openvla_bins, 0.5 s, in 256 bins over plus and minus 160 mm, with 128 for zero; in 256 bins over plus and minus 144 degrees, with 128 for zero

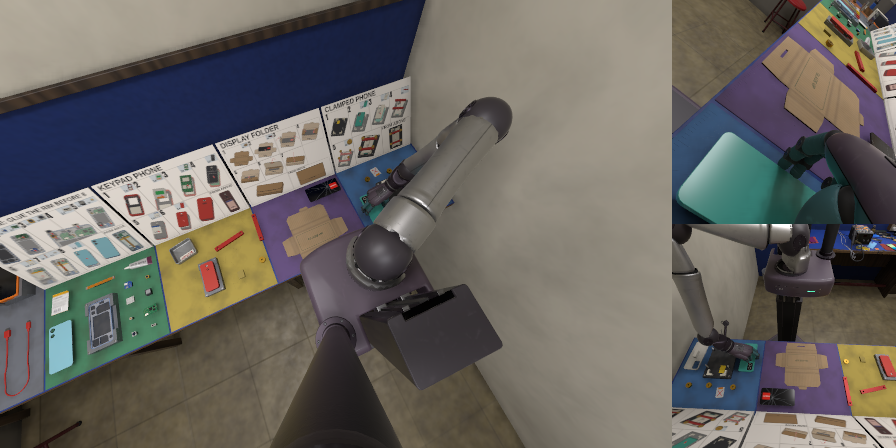R 174 -70 997, 0 36 93, -90 40 -15, 73, tips 15 2 125, 24 91 126, 6 91 126, -10 40 66, -22 39 59. Base. Camera 934, 0 -36 -93

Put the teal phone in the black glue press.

128 128 129 128 128 128 147 130 158 123 127 115 128 128 116 125 128 128 125 129 128 125 128 128 128
